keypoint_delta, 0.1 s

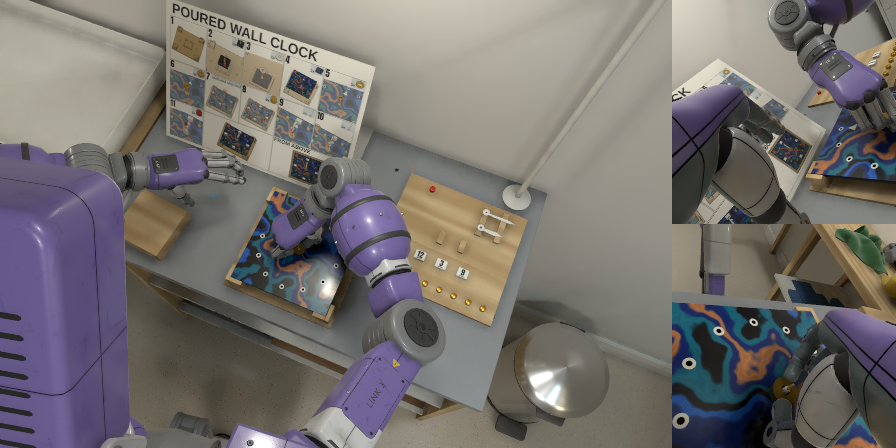R -70 1001 363, 1 100 0, -91 1 -41, 9, tips 17 29 106, 18 64 108, 7 43 67, -10 41 59. L -221 894 441, 36 93 12, -88 38 -29, 96, tips 15 9 124, 21 -102 125, 4 -102 125, -12 -103 122. Base. Camera 1033, 0 92 38, 100 0 0

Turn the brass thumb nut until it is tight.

R502500500492501487506501512t501506497i501492496m500500497r500501498 L500500500t500500500i500500500m500500500r500500500 B500500500
